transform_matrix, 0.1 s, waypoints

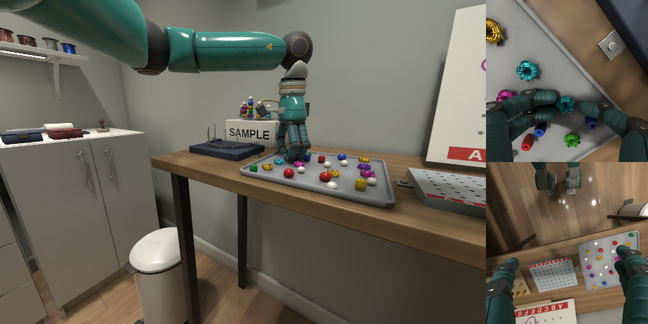R 369 41 1045, 0 0 -100, 0 100 0, 126, tips 0 -75 146, 12 74 147, -12 74 147. L 540 296 804, 1 0 -100, 58 82 1, 24, tips 0 21 129, 12 -20 130, -12 -20 130. Base. Camera 157 66 922, 67 68 -28, 71 -70 0
right matrix: -1.000 0.002 0.001 0.369 0.002 1.000 0.001 0.041 -0.001 0.001 -1.000 1.045; gripper: 0.126; thumb: 0.000 -0.075 0.146; index: 0.012 0.074 0.147; middle: -0.012 0.074 0.147
left matrix: -0.818 0.576 0.014 0.540 0.576 0.818 0.000 0.296 -0.012 0.008 -1.000 0.804; gripper: 0.024; thumb: 0.000 0.021 0.129; index: 0.012 -0.020 0.130; middle: -0.012 -0.020 0.130
base: 0.000 0.000 0.000

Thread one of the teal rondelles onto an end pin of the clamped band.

right matrix: -1.000 0.002 0.000 0.370 0.002 1.000 0.001 0.041 0.000 0.001 -1.000 1.045
left matrix: -0.815 0.579 0.010 0.540 0.579 0.815 0.000 0.296 -0.008 0.006 -1.000 0.802; gripper: 0.014; thumb: 0.000 0.017 0.130; index: 0.012 -0.014 0.130; middle: -0.012 -0.014 0.131
